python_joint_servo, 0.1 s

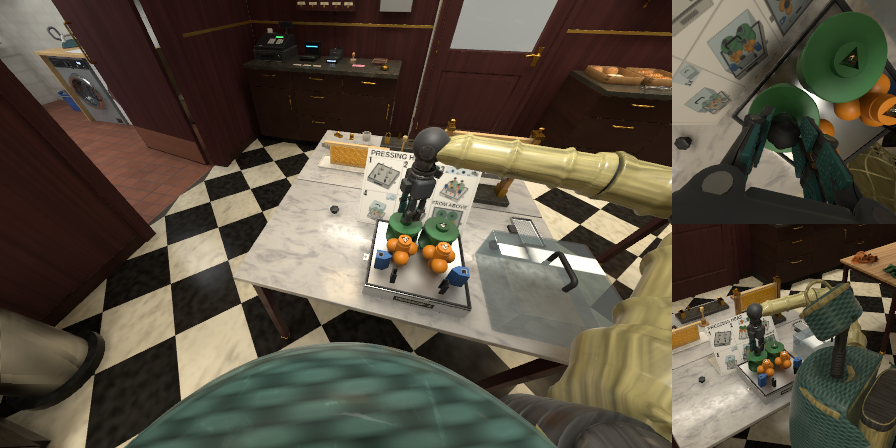R joints 103 63 78 120 94 87 139, 632 -297 192, 0 0 -100, -99 -11 0, 35. Torso joints 630. Base. Camera 130 -9 699, 68 -7 -73, -10 -100 0
arm.servo_j([1.793, 1.105, 1.361, 2.089, 1.648, 1.516, 2.430])
arm.gripper.move(0.035)
torso.move(0.630)
base.move(0.000, 0.000, 0.000)

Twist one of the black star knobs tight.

arm.servo_j([1.795, 1.105, 1.362, 2.088, 1.650, 1.518, 2.430])
arm.gripper.move(0.049)
